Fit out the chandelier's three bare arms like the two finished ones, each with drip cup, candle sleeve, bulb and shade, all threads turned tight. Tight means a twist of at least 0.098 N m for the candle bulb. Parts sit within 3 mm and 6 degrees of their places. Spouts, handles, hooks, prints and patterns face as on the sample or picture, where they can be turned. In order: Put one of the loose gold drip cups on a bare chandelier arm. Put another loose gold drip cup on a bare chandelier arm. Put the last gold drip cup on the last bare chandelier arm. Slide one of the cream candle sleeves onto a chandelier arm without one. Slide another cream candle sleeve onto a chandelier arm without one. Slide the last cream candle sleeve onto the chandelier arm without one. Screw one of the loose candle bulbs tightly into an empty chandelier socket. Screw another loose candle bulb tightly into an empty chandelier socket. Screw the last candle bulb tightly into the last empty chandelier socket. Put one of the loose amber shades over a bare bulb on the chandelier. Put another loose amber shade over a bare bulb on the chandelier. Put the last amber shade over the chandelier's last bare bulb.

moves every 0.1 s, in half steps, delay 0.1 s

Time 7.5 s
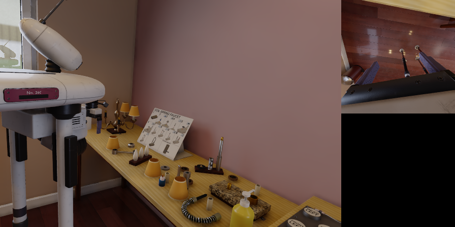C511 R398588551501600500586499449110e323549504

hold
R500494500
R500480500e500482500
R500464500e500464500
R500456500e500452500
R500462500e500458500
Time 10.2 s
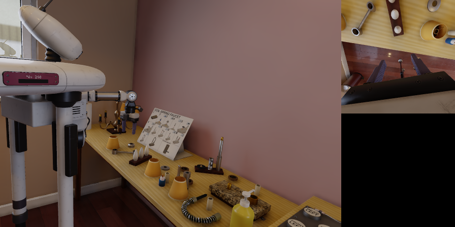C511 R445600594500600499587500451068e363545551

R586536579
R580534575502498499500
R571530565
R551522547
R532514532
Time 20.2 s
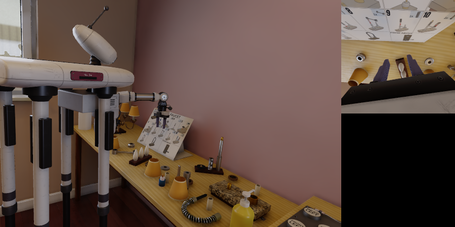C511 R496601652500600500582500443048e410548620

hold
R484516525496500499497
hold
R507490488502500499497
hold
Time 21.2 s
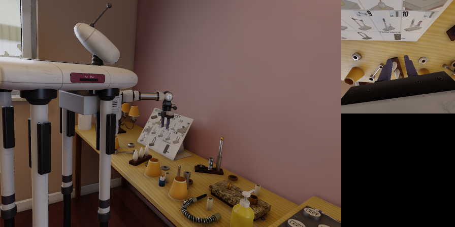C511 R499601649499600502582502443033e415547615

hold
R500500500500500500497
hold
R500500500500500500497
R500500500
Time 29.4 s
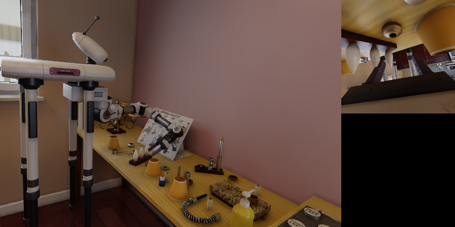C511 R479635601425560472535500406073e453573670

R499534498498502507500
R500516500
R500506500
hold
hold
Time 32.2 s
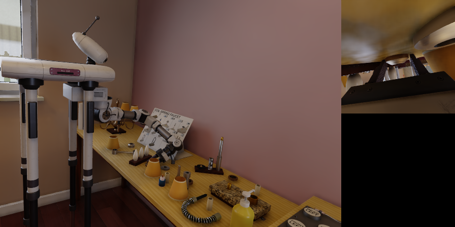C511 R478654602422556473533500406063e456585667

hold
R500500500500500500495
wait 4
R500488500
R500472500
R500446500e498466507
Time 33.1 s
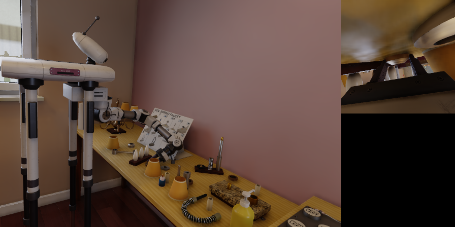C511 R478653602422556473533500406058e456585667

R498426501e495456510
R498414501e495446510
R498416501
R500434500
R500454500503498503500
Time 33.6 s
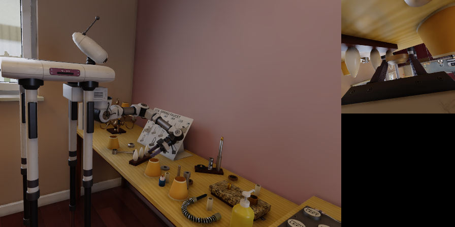C511 R478634602422557472533500406058e454574669

R500480500519486509500
R499492498540470515500
R499500498563454523500
R499500498577444528500e513436482
R500502500584440530500
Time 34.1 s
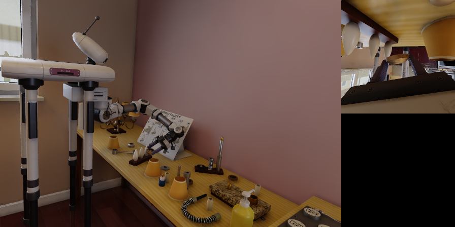C511 R478630602422556472552533421058e455566668

R500500500586438531500e518432470
R500502500586438531500
R502500499586438529500e512448471
R500500500586438529500e503476489
R500500500586438531500e501490496
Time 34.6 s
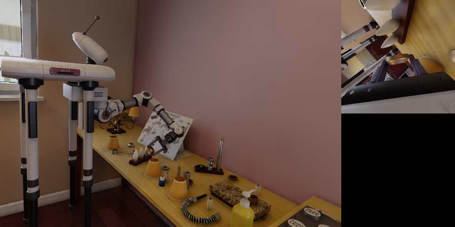C511 R478630602422556472559581498058e459551661

R501500502586438531500e500500500
R500500500586438531500e501498498
R500500500586438531500e500500500
R500500500588438530500e499502502
R500500500588438530500e499502502
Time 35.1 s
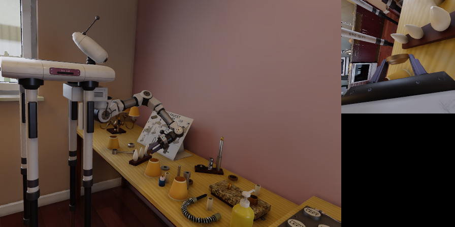C511 R478630602422556472516561577058e459549661

R500500500584440530500e499504502
R500500500572446527500e500500500
R500502500558458521500e500500500
R501510502534476511500e499510504
R502522501515490502500e500524508
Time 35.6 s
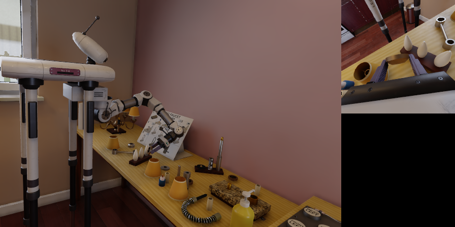C511 R478630602422556472468503595058e459550661

R507544502505498496500
R509562502502500493500
R509570502502500491500
R507566502502500491500
R507552502502500493500
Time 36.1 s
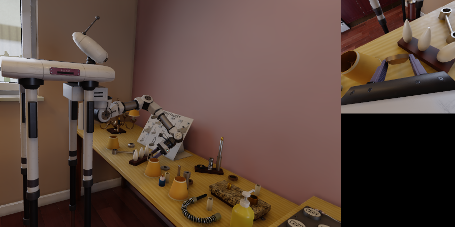C511 R480643603425560473467500594058e461557662

R504538501
R502522499
R500512500
hold
hold
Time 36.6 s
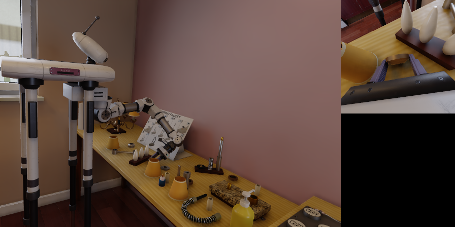C511 R480651603426562474467500594058e462562661

hold
R500500500500500500525
hold
hold
hold
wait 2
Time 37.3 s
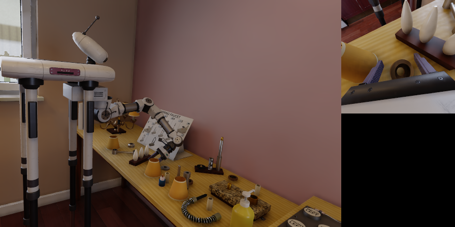C511 R480651603426562474467500594083e462562661

hold
hold
hold
hold
R500486500
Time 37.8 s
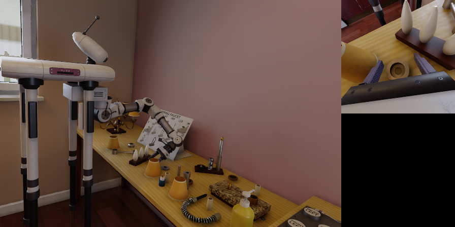C511 R480651603426562474467500594083e462562661

R500472500
R498450501501502498500
R498438501503504497486
R498440501504510491500
R499456498504516486500
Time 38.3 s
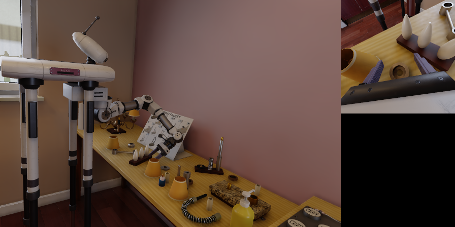C511 R480642603427563475468499595083e460556662

R500480500505522480500
R503500503505526476500e493476498
R502512506506528471500e493494504
R504516505504528472500
R506514505502528470500
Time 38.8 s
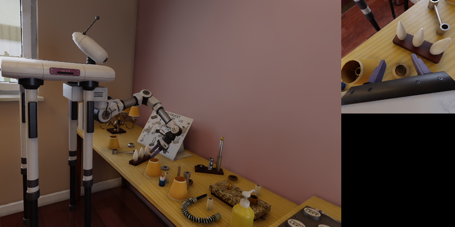C511 R481637603436577491486500599069e458548661

R507514504502528470500e488494510
R506514505500528471500e483508520
R506516505498528471500e482506518
R507514504497528470500e482492511
R509514502495528470500
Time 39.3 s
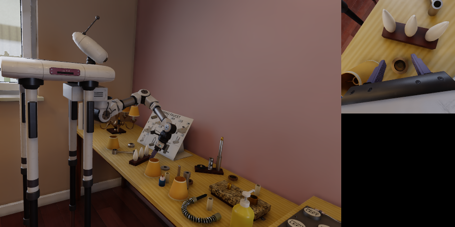C511 R482641604457590505510500599069e455547664

R508512500493530471500
R506514500492530473500
R506512500492528473500
R506512500490526474500
R506510498491526476500
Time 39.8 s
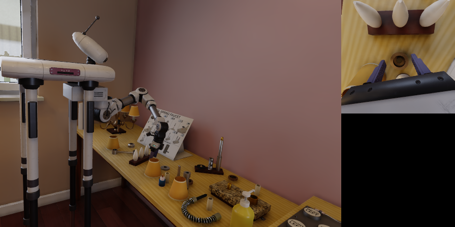C511 R484644604482598507535499594069e450545667

R506510498489524478500
R503508497491518484500
R502504499493510490500
hold
R502500499499502498500
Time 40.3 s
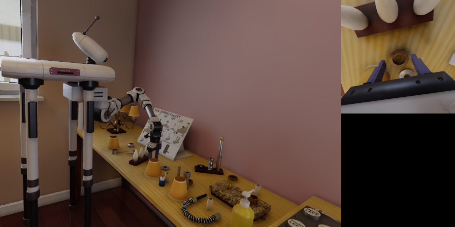C511 R485646604500600501550499586069e444545672

hold
hold
hold
R502504499
R508510498
R509522495
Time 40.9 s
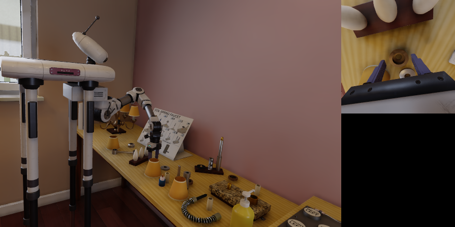C511 R486646604501600501551499586069e443546672

R509530495
R506532498
R502528499
R500522500
R500514500
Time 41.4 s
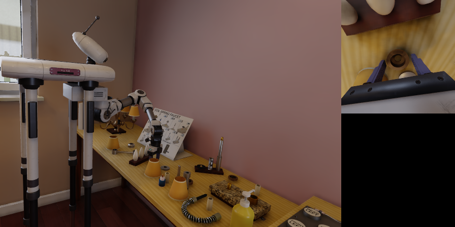C511 R487653603500600501551499586069e447550671

hold
hold
hold
R500500500500500500497
hold
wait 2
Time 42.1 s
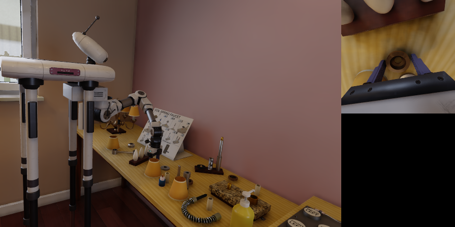C511 R487655603500600501551499586069e448551671

hold
R502500499500500500497
hold
R500500500500500500497
hold
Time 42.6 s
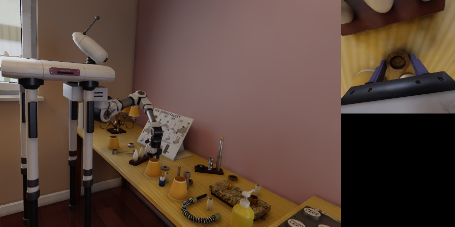C511 R487655603500600501551499586060e448551671

R500500500500500500497
hold
R500500500500500500497
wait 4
R498486501
R499470502
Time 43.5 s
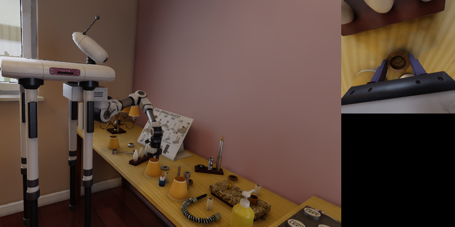C511 R487655603500600501551499586056e448551671

R495442510500502500500
R490420517500504500500e449478525
R486402529500506500500e429480535
R482396537500508500500e420496540
R477402550501510502500e413488536
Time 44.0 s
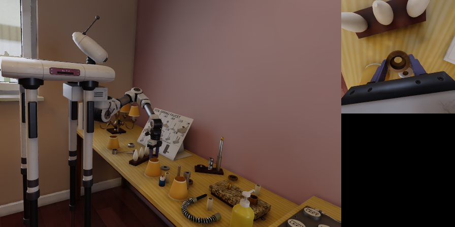C511 R486639606501600501553499585056e438546675

R470416563501510502500e405486532
R463436580501508502500e396512537
R457452594501508502500e382526539
R453466603501510502500
R452470606501510502500
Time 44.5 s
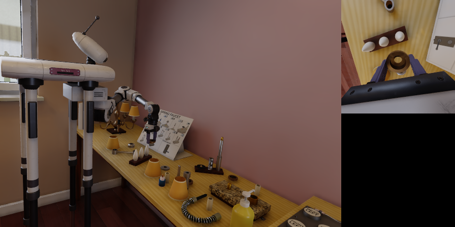C511 R478620623500600501559499581056e413547685

R449472604501508502500
R449470604501508502500
R447470603502510499500
R442472600502510501500
R436472600501508502500
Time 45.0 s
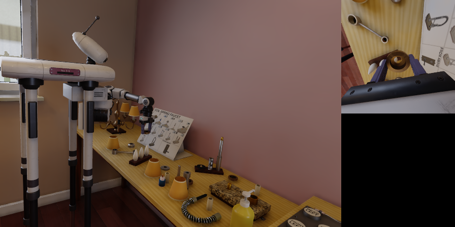C511 R465612650500600501566499575056e383548686

R434470596501508502500
R432470595501508502500e406494465
R431470593501510502500e416490462
R432470595501510502500
R432470597502510499500
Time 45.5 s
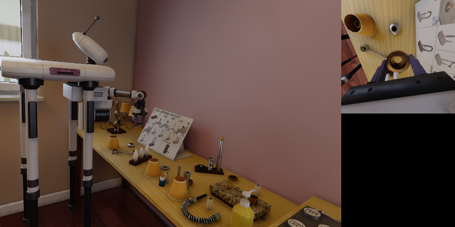C511 R448605674499600501571500570056e358549678

R432470597502508499500
R432470595502508501500
R434470594501510502500
R434470594501510502500
R432470597501508502500
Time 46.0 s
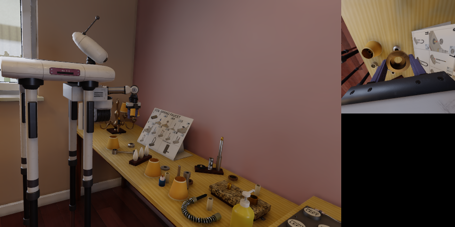C511 R431598698499600502577499564056e346551671

R432470595502508501500
R432470595502510499500e491490490
R432470595502510499500e499466488
R432468597502508501500e509464495
R432468597502508501500e516478504
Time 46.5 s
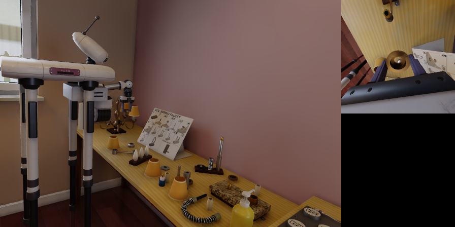C511 R414590722500600502582500558056e343549668

R434468596502510499500e520492513
R434470596502510501500
R438472589502508501500
R446476578502508501500
R459482560
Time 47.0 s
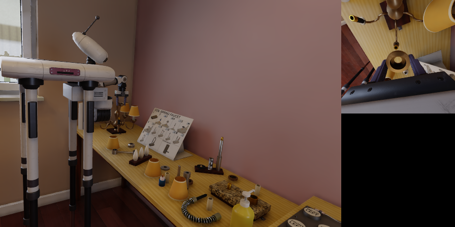C511 R397583745499600502586500552056e348546671

R474488541501504502500
R491494519
R498496507
hold
hold
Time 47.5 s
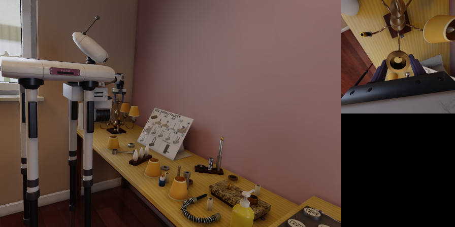C511 R390580754498600502587500549056e353545674

hold
R503506495
R505514488
R509528481
R511536474
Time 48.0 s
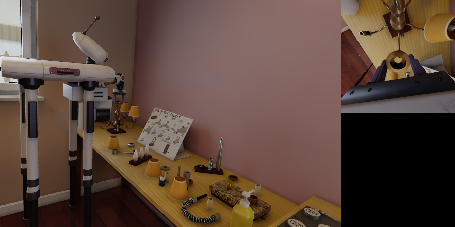C511 R391582753498600503587500549056e352545674

R512542469499500498500
R512540469
R510532476
R508522483500500500500
R504512493
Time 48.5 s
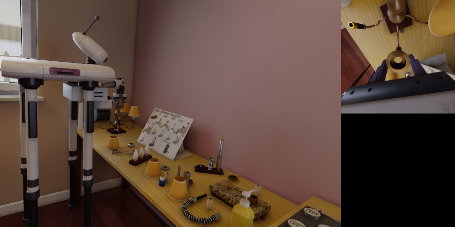C511 R394591746499600503587500549056e346550671

hold
R500500500
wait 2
R501510498
R503524495
R504546493
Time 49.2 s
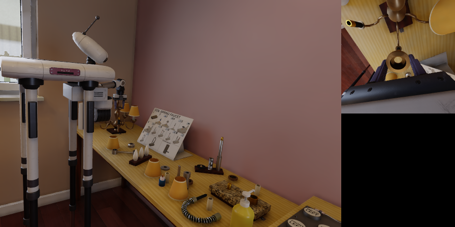C511 R394592745499600503587500549056e345550670

R505558490
R506562492
R505556494
R503546497
R501538498
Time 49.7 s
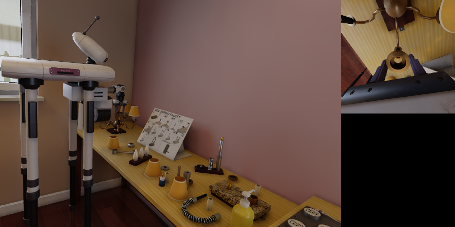C511 R396606743499600503587500549056e342557670

R500536500
R500542500
R500550500
R500556500
R499554502
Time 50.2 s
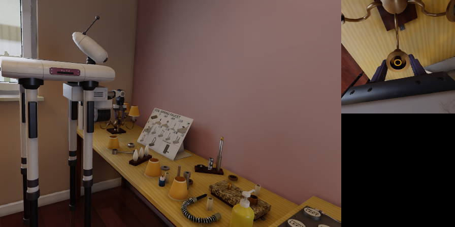C511 R396616743499600503587500549056e341562670

R499546502
R500532500
R500518500
R500506500
hold
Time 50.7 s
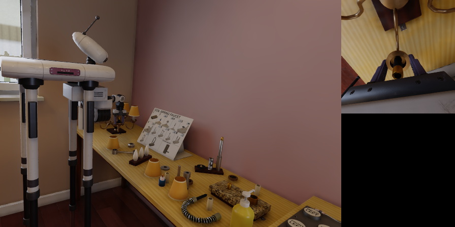C511 R396626743499600503587500549057e341567670

hold
R500504500500500500513
hold
hold
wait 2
R500498500
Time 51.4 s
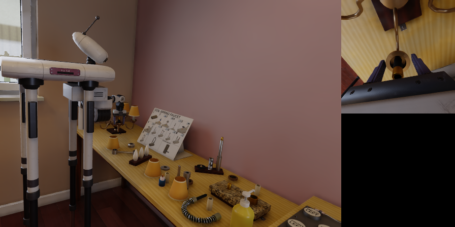C511 R396627743499600503587500549069e341567670

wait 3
R500486500
R500470500
R500442500
R503422495
R510414485
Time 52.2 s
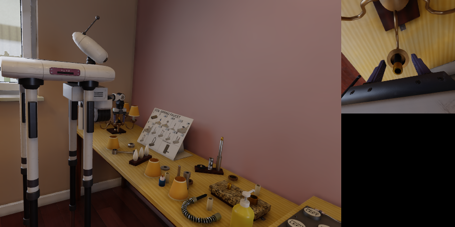C511 R396621743499600503587500549069e341564670

R520422469
R537446449500502500500
R553472430
R565494414498502501500
R569504407498502501500
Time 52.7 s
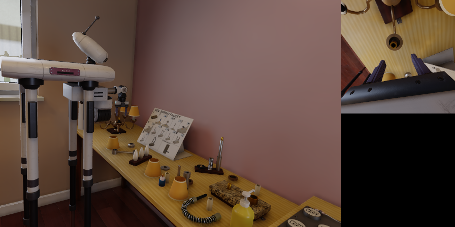C511 R403605734499600503588499548069e340555668

R569510403
R571510402498504499500
R572510404
R572512404
R570512405500502500500
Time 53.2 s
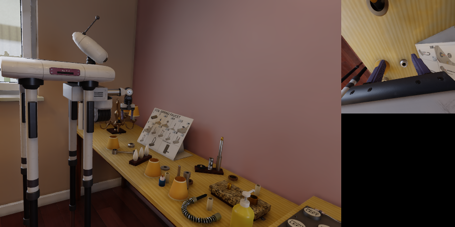C511 R420606711499600503589499546069e340554668

R570510405500504500500
R571510406
R572510404498502499500
R572510404498502499500
R570510405
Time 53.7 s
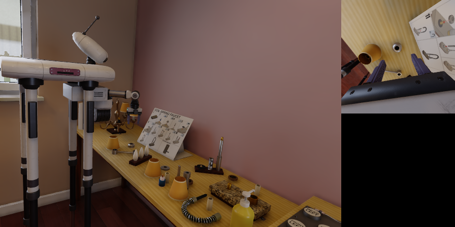C511 R438609687499600503590499545069e349551673

R571510406499504498500
R571510406
R571510406
R570510405498502501500
R570510405
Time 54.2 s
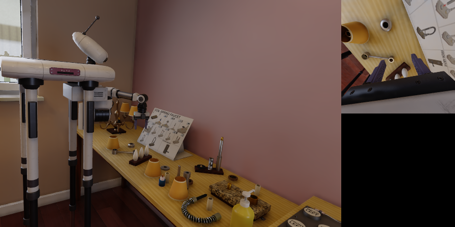C511 R456611663500600503590499543069e368548682

R570510405498504499500
R572510406e620494511
R572508406e626494503
R572508406499502498500e629496493
R572508406499504498500
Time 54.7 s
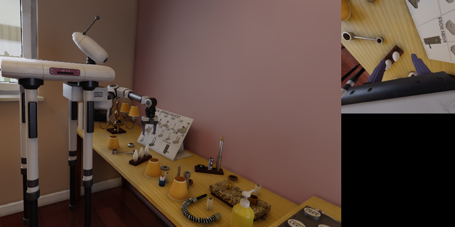C511 R474613639500600502591499541069e398545686

R571508406
R570508405
R572508404499502498500
R572508404499504498500
R572508406
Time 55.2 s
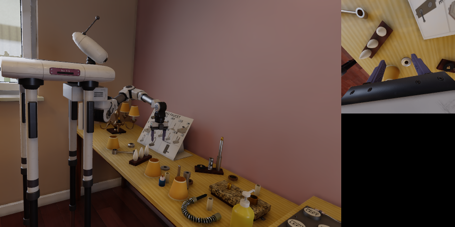C511 R492616615500600502592499539069e430544679

R572508406498502499500
R572508406498502499500
R570508405498504499500
R570508405
R572508404
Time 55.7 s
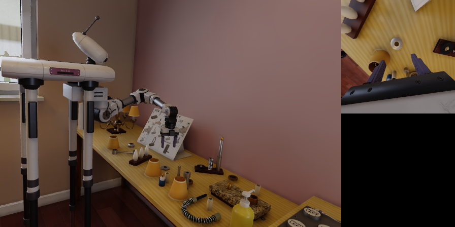C511 R510618591501600501593499537069e456546663

R574508405499502498500
R572508406499504498500
R572508404
R571508406499502498500
R568516411498502499500
